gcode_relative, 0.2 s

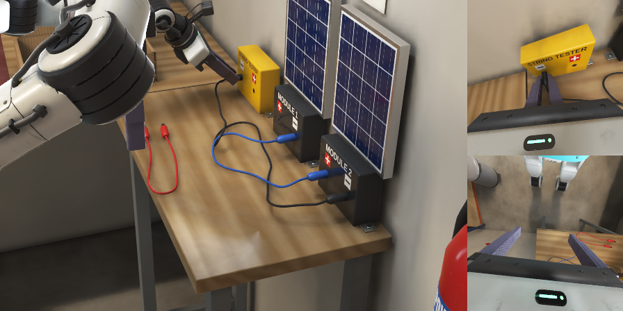R 370 2 286, 0 0 -100, 0 100 0, 128. L 691 595 54, 67 19 -71, 6 -98 -21, 16. Camera 260 -918 767, 24 83 -51, 96 -28 1

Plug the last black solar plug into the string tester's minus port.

T1 G91 G1 X0.5 Y-0.3 Z0.0
T2 G91 G1 X-10.1 Y-0.9 Z-0.5 A0.0 B0.0 C0.0 S0.3
